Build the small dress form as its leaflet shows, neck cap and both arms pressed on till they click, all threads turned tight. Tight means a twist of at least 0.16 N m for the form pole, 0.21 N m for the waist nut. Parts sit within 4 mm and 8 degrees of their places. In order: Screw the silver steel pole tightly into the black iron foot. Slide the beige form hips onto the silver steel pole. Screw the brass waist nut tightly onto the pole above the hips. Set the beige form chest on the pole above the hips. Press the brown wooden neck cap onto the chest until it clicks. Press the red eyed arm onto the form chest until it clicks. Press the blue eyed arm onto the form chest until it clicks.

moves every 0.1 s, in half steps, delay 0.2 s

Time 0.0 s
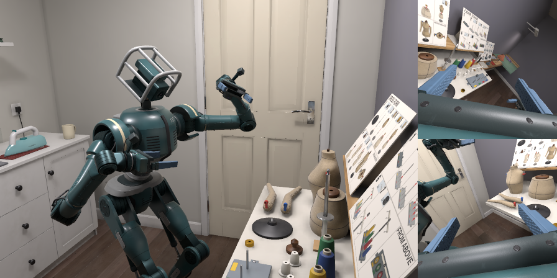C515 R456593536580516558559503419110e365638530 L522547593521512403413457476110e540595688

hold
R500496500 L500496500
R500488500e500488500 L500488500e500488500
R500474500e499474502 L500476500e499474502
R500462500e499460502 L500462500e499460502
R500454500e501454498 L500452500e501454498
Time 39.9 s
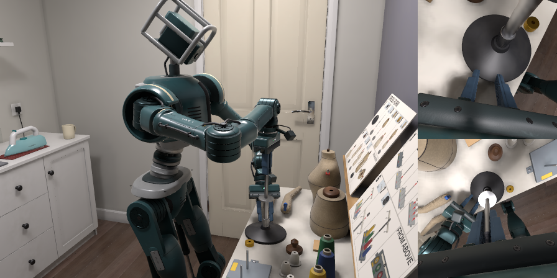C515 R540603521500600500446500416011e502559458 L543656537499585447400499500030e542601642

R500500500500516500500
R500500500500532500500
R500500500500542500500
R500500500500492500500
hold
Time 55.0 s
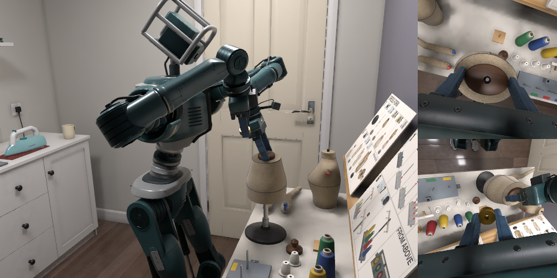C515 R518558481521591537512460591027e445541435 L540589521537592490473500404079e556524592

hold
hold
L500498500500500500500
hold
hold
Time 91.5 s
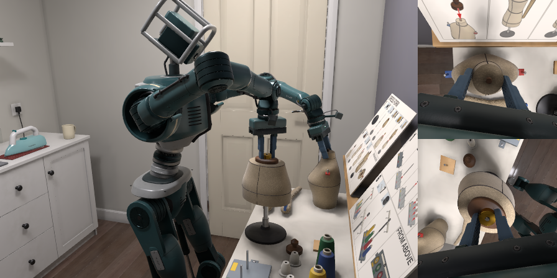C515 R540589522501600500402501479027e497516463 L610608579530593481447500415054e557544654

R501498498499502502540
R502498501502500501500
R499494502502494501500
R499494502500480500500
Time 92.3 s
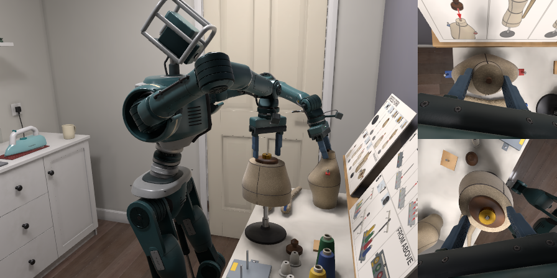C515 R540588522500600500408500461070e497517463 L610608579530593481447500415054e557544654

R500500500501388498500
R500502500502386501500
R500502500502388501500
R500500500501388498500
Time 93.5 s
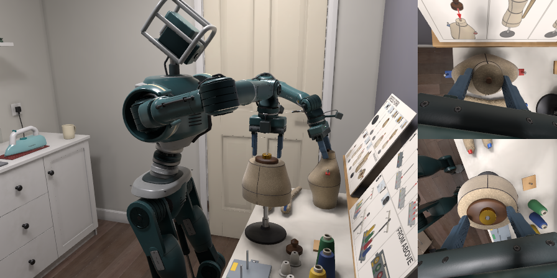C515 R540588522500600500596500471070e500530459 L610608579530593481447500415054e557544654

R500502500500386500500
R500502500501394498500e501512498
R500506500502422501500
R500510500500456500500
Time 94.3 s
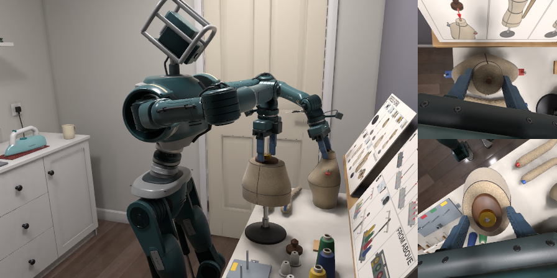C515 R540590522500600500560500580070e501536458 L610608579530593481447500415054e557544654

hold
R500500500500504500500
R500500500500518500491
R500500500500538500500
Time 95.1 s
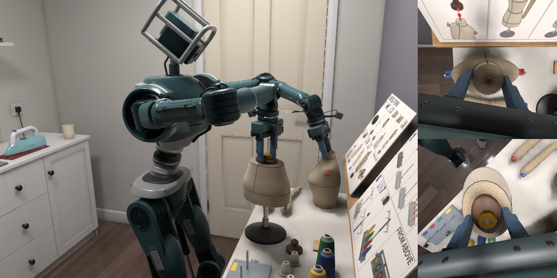C515 R540591522500600500579500561055e501536458 L610608579530593481447500415054e557544654

R500502500497584501500
R500502500499572502500
R500502500499550502500
R498502499499532502510
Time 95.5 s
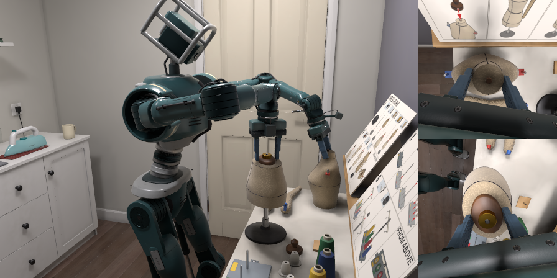C515 R540591522501600500600499501055e500533458 L610608579530593481447500415054e557544654

R498502499501516503507
hold
R502498501500500500500
hold
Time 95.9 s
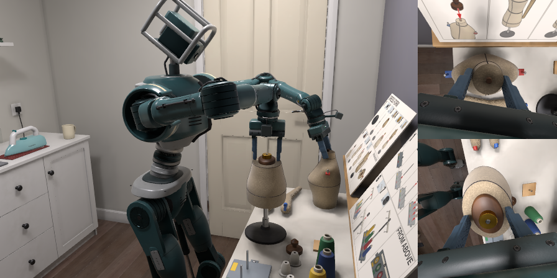C515 R540591522500600500597500474064e500532459 L610608579530593481447500415054e557544654

R500490500
R501482498500500500461
R501486498
hold
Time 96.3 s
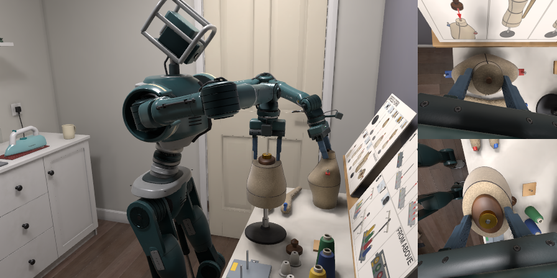C515 R540590522500600500597500474062e500532459 L610608579530593481447500415054e557544654

R500500500
hold
hold
hold
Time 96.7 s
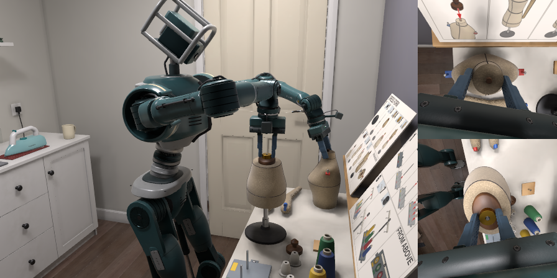C515 R540588522500600500597500474030e500531459 L610608579530593481447500415054e557544654

R500500500500500500491
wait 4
R500500500500518500500
R500500500500538500500
R500500500500548500500
R500500500500550500500e496484503
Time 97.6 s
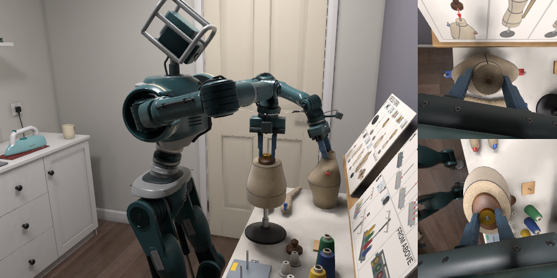C515 R540588522500600500595500470029e500531459 L610608579530593481447500415054e557544654

R500500500500548500500
R500500500500548500500
R500500500500548500500
R500500500499548502500
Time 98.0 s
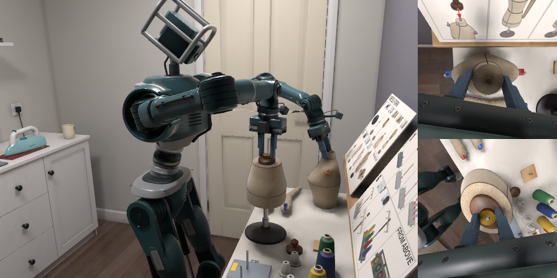C515 R540588522500600500579500439029e499528459 L610608579530593481447500415054e557544654

R500500500499548502500
R498500499500546500500
R498500499500546500500
R500500500497548501500
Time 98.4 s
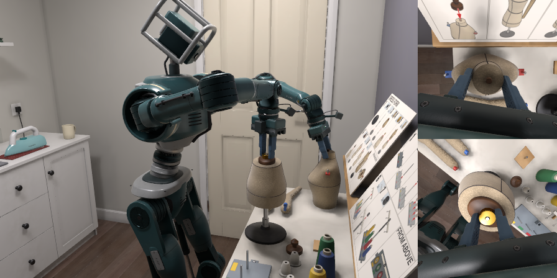C515 R540588522500600500553500415029e499527459 L610608579530593481447500415054e557544654

R500500500497550501500
R500500500500546500500
R500500500500534500500
R500500500500522500504
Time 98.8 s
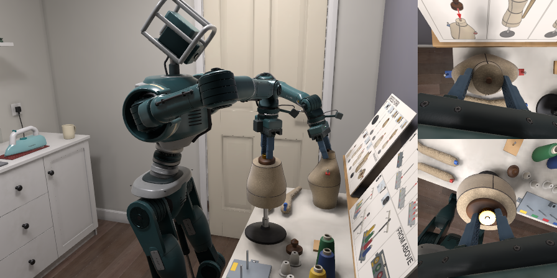C515 R540588521500600499522499402029e499526460 L610608579530593481447500415054e557544654

R500500500500518500500
R500500500500518500500
R500500500500516500500
R500500500500516500500
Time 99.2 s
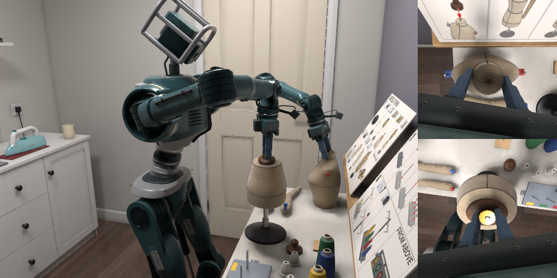C515 R540588521500600500502500400027e499525460 L610608579530593481447500415054e557544654

R500500500500516500500
R500500500500518500500
R500500500500518500500
R500500500500494500500 L500500500
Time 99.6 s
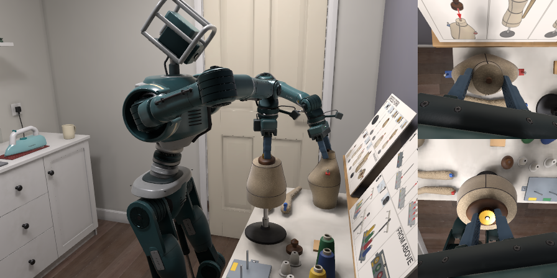C515 R540588521500600500491500400027e499525460 L610608579530593481447500415054e557544654

hold
hold
hold
hold
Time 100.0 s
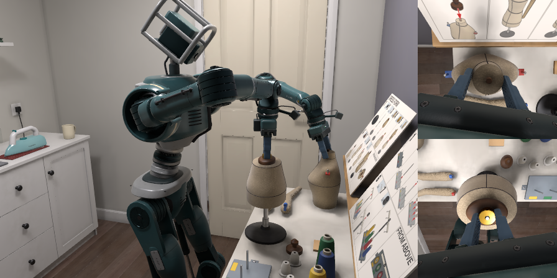C515 R540588521500600500490500401027e499525460 L610608579530593481447500415054e557544654

R500500500500510500500
R500500500500520500500
R500500500500518500500
hold
hold
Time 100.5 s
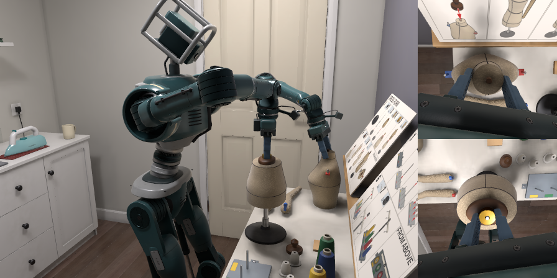C515 R540588521500600500484500401027e499524460 L610608579530593481447500415054e557544654

R500500500500502500519 L498494499
L496486498
L489468494
R500498500 L479450489
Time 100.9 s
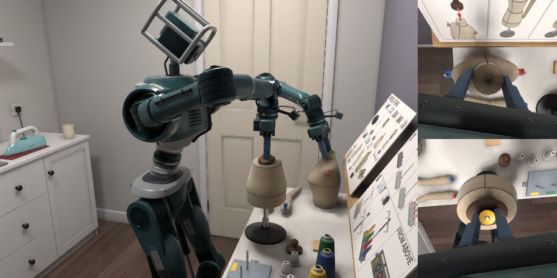C515 R540588521500600500481500402030e499524460 L610608579530593481447500415054e557544654

R500490500 L465428481
R498478499 L455412473
R497458494501504498500 L448402462
R492440485504508497500 L445400454e500450479
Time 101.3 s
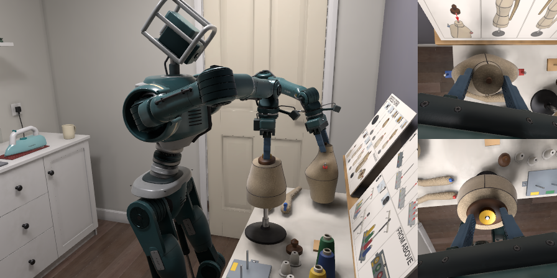C515 R540588521500600500480500402046e498524460 L606598577530594481447500415054e556540655

R483428468509516496500 L444400449
R472424451515522494500 L444402444
R465428435520530493500 L441404441
R459434425522532494500 L440406438
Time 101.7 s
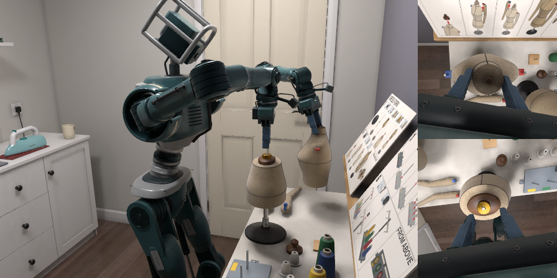C515 R538576518502600503474503403046e492520457 L594578568530594481447500415054e556531650

R455440419522534494500e387516443 L438408439
R455446416522534496500e387524452 L436410438
R454452413524534497500e389534462 L433414439
R452454412524532497500 L432422440
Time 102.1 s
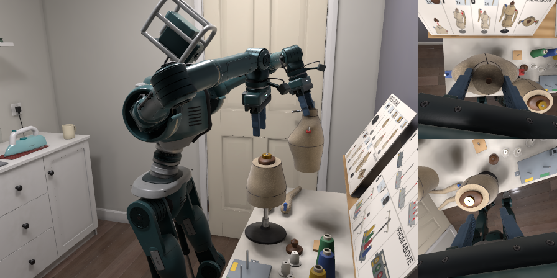C515 R530562503510598517454520414046e471522444 L581558555530594482446500416054e557520639

R455458419523530499500 L437432448
R463462430520526502500 L442442455e477454454
R473470449515520501500 L446450461
R482480470509512500500 L451458464
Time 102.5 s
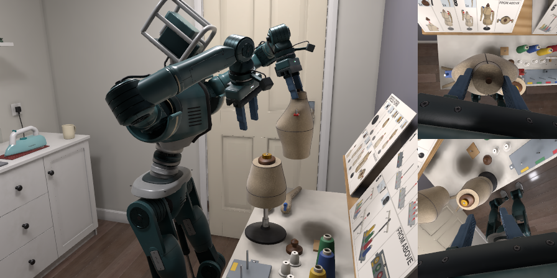C515 R520552485518593532436535432046e449530437 L567542543530594482446500416054e554509626

R492492486 L451466464
R500498496 L450472462
L447478460
L446486457
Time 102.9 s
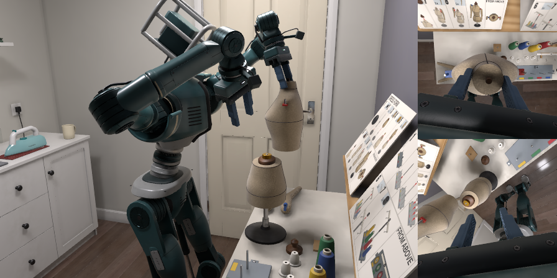C515 R515547477521590537430540442046e442533436 L556533535530594482446500416054e549502617

L450494457
L456500460
L469500469
L481500481
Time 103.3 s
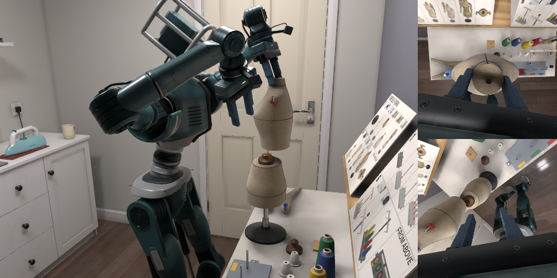C515 R516547477521591537430540441046e442533436 L545530526530594482446500416054e545498607

hold
hold
hold
hold
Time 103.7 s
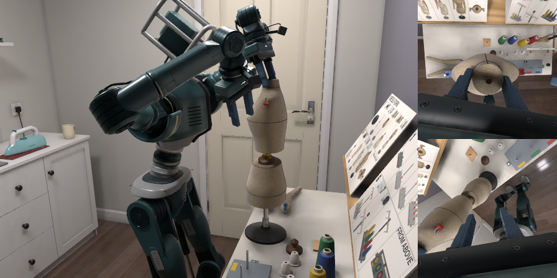C515 R516548477521591537430540441046e442533436 L541531521530594481446500416054e543497603

R504512502499494497500 L497504501
R510528503499488493500 L495510502
R520554504496476486500 L493520501
R530576507494464481500 L493526501
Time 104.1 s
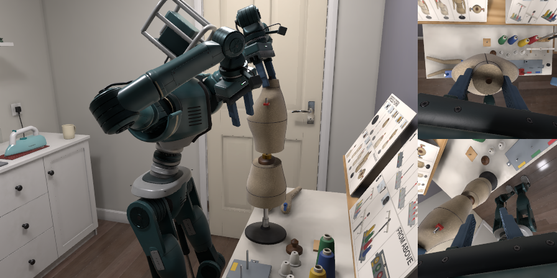C515 R516549478521591537432541439046e442534436 L540531522530594481446500416054e543497603

R537596511493456476500 L495532502
R540604510490452472500 L496530503
R542608511489450469500e506522497 L497526501
R543612512489448469500 L497522501
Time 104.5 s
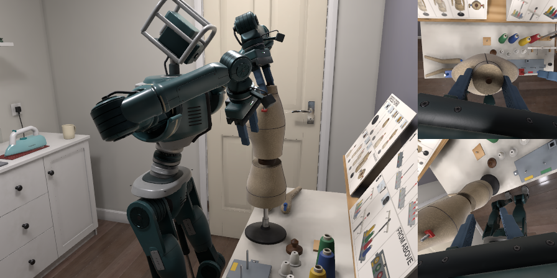C515 R522563479523589539452545425046e442538435 L539536522530594481446500416054e544498603

R543610512489448469500 L500516500
R544610510488450468500 L500508500
R544612510486450467500 L500502500
R542608511486452467500
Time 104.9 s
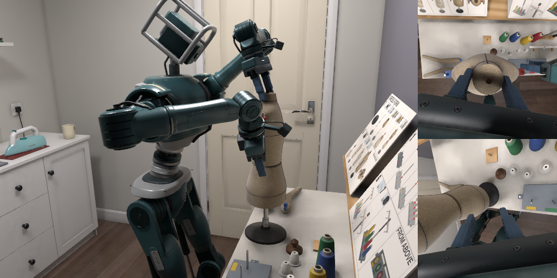C515 R531586481527587541493544411046e446543435 L539542522530594481446500416054e546500603

R542608514486452467500e546528502
R545608513485452469500e552530505
R545610513483452468500e559536509
R544610515484454466500 L500500500
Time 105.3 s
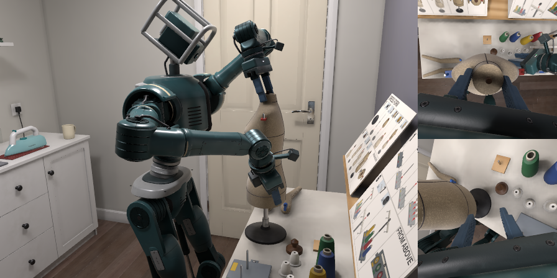C515 R540609484531585543535532412046e454549435 L539542522530594482446500416054e546500603

R542600516485456469500
R537588516487462473500
R528562511491472479500
R517538507493484487500
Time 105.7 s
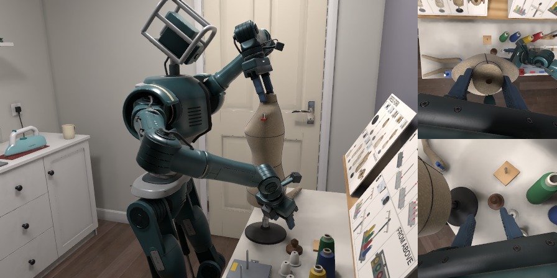C515 R549632487535582545568511427046e466559437 L539542522530594482446500416054e546500603

R508516502497492494500
hold
hold
hold
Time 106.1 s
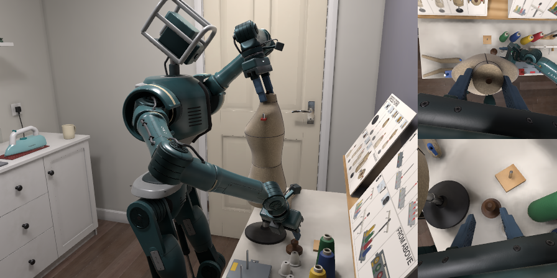C515 R554642489537581546578500438046e471565439 L539542522530594482446500416054e546500603

R511514506500502500500
R520530513
R525546521499502502500
R525550525
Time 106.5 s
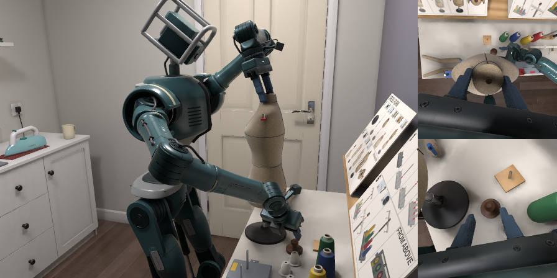C515 R554642489537581546578500437046e471565440 L539542522530594482446500416054e546500603

R518540521
R509522512
R504508505
hold
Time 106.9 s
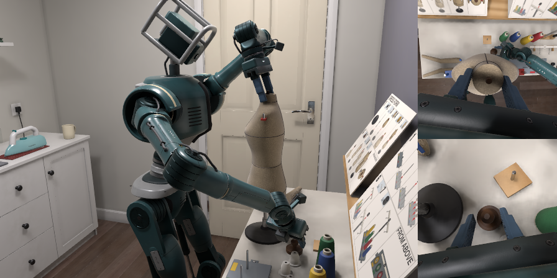C515 R559652493537581545577500437046e479571444 L539542522530594482446500416054e546500603

hold
R500500500500500500466
hold
hold
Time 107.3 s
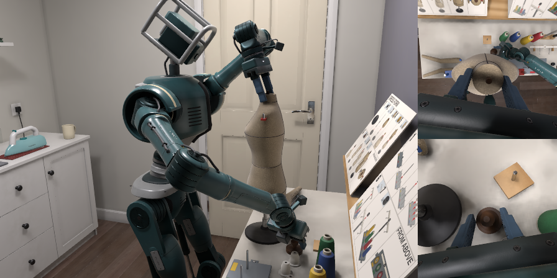C515 R560653494537581545577500437046e479572445 L539542522530594482446500416054e546500603

hold
hold
hold
hold
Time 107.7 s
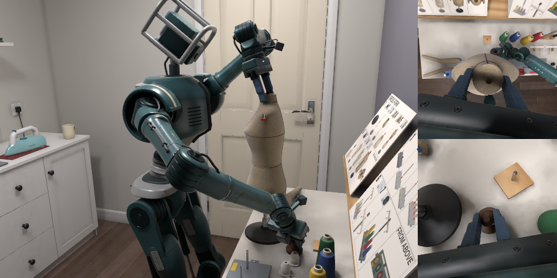C515 R560653494537581545577500437023e479572445 L539542522530594482446500416054e546500603

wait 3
R496492495 L500502500500500500525
R494480490
R490456481500502500500
R489434474500504500500 L499498502
R491410466500508500500e466444475 L496490503
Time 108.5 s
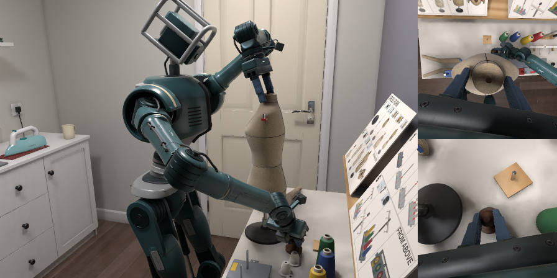C515 R559651493537581545577500437022e478570444 L539542522530594482446500416068e546500603

R496394466499510502500 L493478505
R498384467499510502500 L488464518500502500500
R497380469499512502500 L486460534500506500478
R495376475499512502500 L488476560502516501500
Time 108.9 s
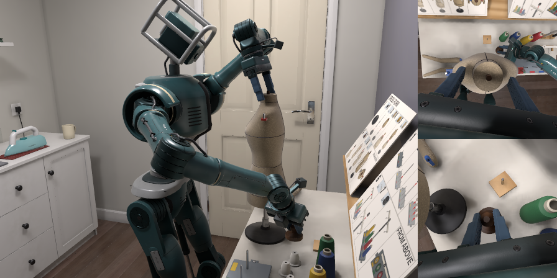C515 R557633487539581543574500433022e471560439 L538540522530594481446500416079e545499604

R495376479497512501500 L495504581504524502500
R492376485498512499500 L507538597505530503500e534532596
R490376490500514500500 L516566597506534506500e538552602
R487378495499514502500 L521586591504534505500
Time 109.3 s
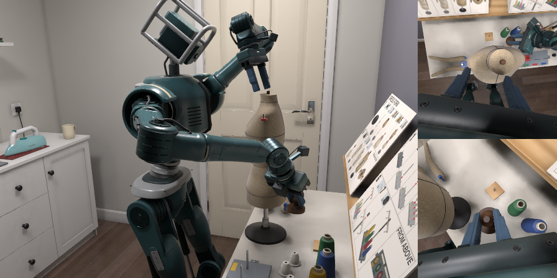C515 R556607481542582538568500426022e463550436 L536535534527594479438501422058e547499614

R487378500499514502500e481454501 L526598582505536503500
R483378507500512500500 L526604573505536503500
R480380512500512500500 L527608567503536504500
R476380519500512500500 L527610560501536503500
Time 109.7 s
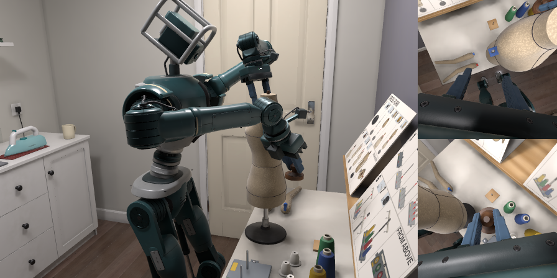C515 R553581480546582533560499420022e458541436 L540552553519595476420501440057e554513636

R474382527500512500500 L528610558502536501500
R473384533500512500500 L527614555502536501500e480576575
R469390540500514500500 L526616553501536503500e471568571
R465394552500514500500 L525618550499536502500
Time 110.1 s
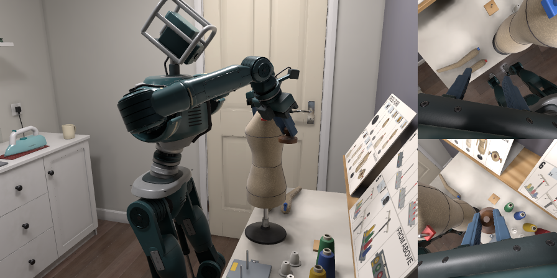C515 R548556484549582529552499415022e456533437 L546575566511596473407501463057e555532654

R461404563500512500500 L523618546497536501500
R459418576500512500500e511438526 L523620546497536501500
R459436585500512500500e509436530 L522618544497536501500
R459458589501512498500 L518620542496536500500
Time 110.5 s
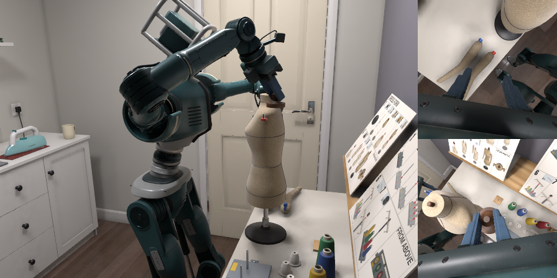C515 R540533494552582524543499410022e459522440 L552600576503596471401499488057e548546668

R463476585501512498500 L514618542494536499500
R473492563 L511612538495534497500
R483498539500504500500 L509600534496530498500
R492502519 L505574523497522501500
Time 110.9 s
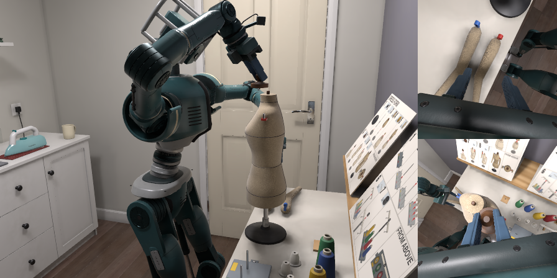C515 R532524512555581519535499406022e461510447 L556626585494595468401499514057e542555674

L503546515497514501500
L501520507
L501506503
Le504494497
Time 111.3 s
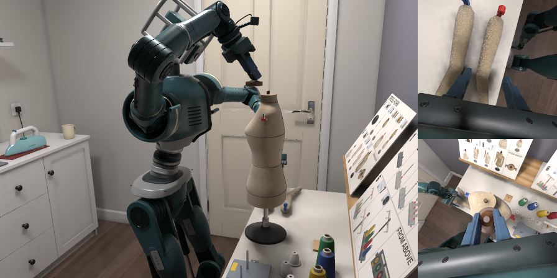C515 R529524518555581518533499406022e462507449 L557642591489594467405500530057e541560674

hold
hold
R506500501 L499510493
R511502504 L502524488500502500500
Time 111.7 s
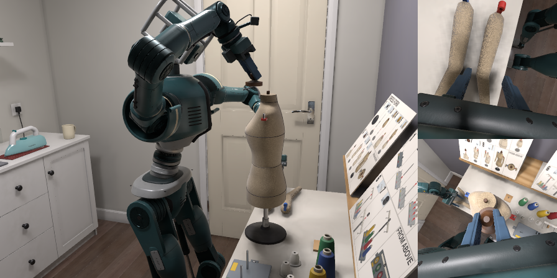C515 R530524518555581519533499406022e462507449 L557643591489594467405500531057e542559674

R523506508502500501500 L501544482
R532506513 L500554479
R540508515 L497554480501500498500
R540510515503500499500 L495544484
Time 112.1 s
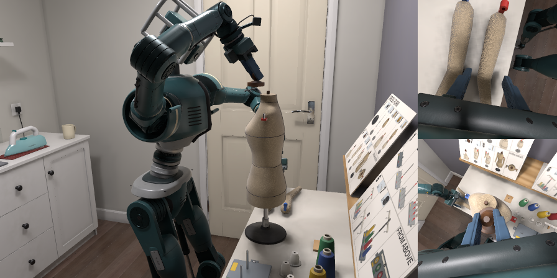C515 R532524518555581519533499406022e464507450 L557648589489594467405500532057e544561671

R532512513 L497530489
R522514510 L498516495500500500466
R513516505
R506518501 L500502500
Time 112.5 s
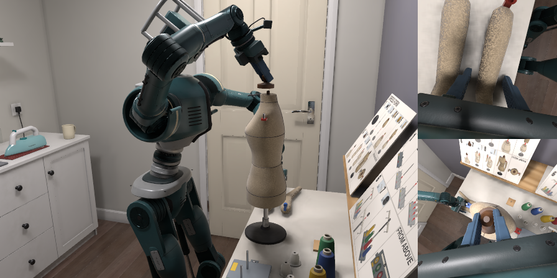C515 R540526521555581520533501406022e470506452 L557658585490594468405500532057e548566666

R500514500
R498510499
hold
R500502500
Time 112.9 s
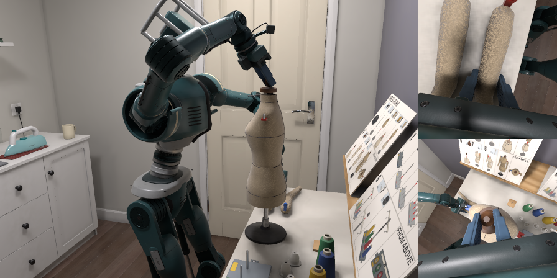C515 R541529522555581520533501406022e471507452 L557658585490594468405500532033e548567665

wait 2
R500508500
R500514500
R500518500
R500524500e496502498
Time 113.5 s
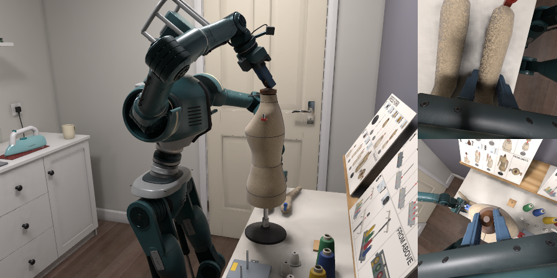C515 R541531522555581520533501406022e471507452 L557658585490594468405500532033e548567665

R501524498
hold
hold
R501518498 L501490498
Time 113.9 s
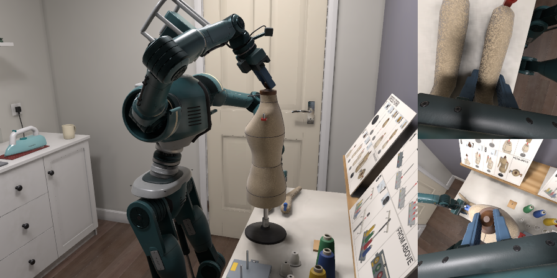C515 R541531522557579521533500406022e470507451 L557658585490594468405500532033e548567665

R501512498 L501476498499500502500
R501506498 L500450496495502504500
R500500500498500504524 L498428492490508510500e491468520
L496404486482514520500e489466521
